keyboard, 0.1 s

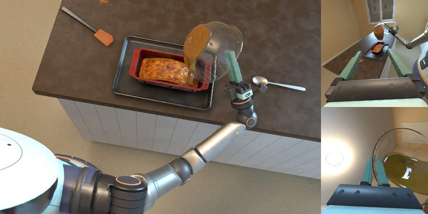R 254 797 483, -38 -67 64, -36 74 56, 10. L -420 760 427, 94 16 29, 29 3 -96, 80. Camera 1995, 6 93 36, 100 -6 0

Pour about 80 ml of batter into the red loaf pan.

R> d8 f4 s1 j3 x10
